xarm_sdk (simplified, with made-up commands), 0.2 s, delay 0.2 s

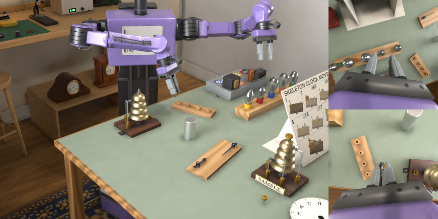R 433 113 124, 28 30 -91, 73 -69 0, 13. L 405 526 258, 41 4 -91, 10 -99 0, 34. Base. Camera 2053 -203 917, -87 15 -47, 15 99 3
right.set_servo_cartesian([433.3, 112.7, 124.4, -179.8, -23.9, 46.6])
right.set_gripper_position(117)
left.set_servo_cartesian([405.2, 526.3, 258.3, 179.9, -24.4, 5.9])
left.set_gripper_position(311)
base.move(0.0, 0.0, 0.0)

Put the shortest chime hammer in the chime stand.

right.set_servo_cartesian([444.1, 90.8, 124.7, -180.3, -24.0, 25.5])
right.set_gripper_position(0)
left.set_servo_cartesian([405.1, 526.4, 258.3, 179.9, -24.4, 5.9])
